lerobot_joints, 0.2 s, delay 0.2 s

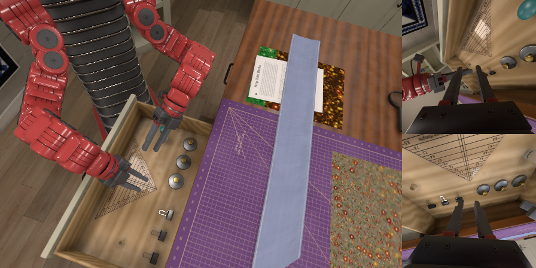R joints -21 14 27 22 67 -36 0, 666 -55 135, 30 37 -88, -48 85 19, 26. L joints 1 11 21 29 88 -32 39, 584 19 181, 31 -68 -67, 15 73 -67, 32. Torso joints 616. Camera 867 -2 848, -35 25 -90, 46 89 7
{"right_j1.pos": -21.3, "right_j2.pos": 14.4, "right_j3.pos": 26.6, "right_j4.pos": 22.1, "right_j5.pos": 66.9, "right_j6.pos": -35.7, "right_j7.pos": 0.4, "right_grip.pos": 32, "left_j1.pos": 1.1, "left_j2.pos": 10.5, "left_j3.pos": 21.0, "left_j4.pos": 29.2, "left_j5.pos": 88.1, "left_j6.pos": -32.3, "left_j7.pos": 39.0, "left_grip.pos": 40, "t1.pos": 616.1}

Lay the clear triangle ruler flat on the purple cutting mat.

{"right_j1.pos": -36.5, "right_j2.pos": 16.3, "right_j3.pos": 24.3, "right_j4.pos": 16.0, "right_j5.pos": 43.7, "right_j6.pos": -35.2, "right_j7.pos": -22.8, "right_grip.pos": 32, "left_j1.pos": -8.3, "left_j2.pos": 6.8, "left_j3.pos": 21.7, "left_j4.pos": 27.7, "left_j5.pos": 79.8, "left_j6.pos": -28.2, "left_j7.pos": 31.9, "left_grip.pos": 40, "t1.pos": 616.3}
